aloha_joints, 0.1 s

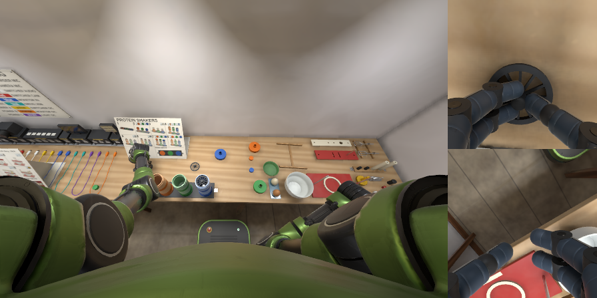R joints 59 -14 125 -33 -88 -126, 193 -519 210, 0 0 -100, 48 88 1, 16, tips 0 -17 145, 12 16 147, -12 16 147. L joints 29 24 47 -42 -57 -100, 516 534 21, 0 -1 -100, -1 100 -1, 2, tips 0 10 144, 12 -8 146, -12 -10 146. Torso joints 829. Base. Camera 100 0 968, 50 0 -86, 0 -100 0
[0.511, 0.422, 0.812, -0.731, -0.993, -1.740, 0.01, 0.000, 0.010, 0.144, 0.012, -0.008, 0.146, -0.012, -0.010, 0.146, 1.025, -0.250, 2.183, -0.583, -1.542, -2.196, 0.13, 0.000, -0.017, 0.145, 0.012, 0.016, 0.147, -0.012, 0.016, 0.147, 0.829, 0.000, 0.000, 0.000]

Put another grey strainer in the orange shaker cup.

[0.510, 0.418, 0.822, -0.728, -0.998, -1.743, 0.00, 0.000, 0.002, 0.141, 0.012, -0.001, 0.143, -0.012, -0.003, 0.143, 1.025, -0.250, 2.183, -0.583, -1.542, -2.196, 0.13, 0.000, -0.018, 0.146, 0.012, 0.016, 0.147, -0.012, 0.016, 0.147, 0.829, 0.000, 0.000, 0.000]
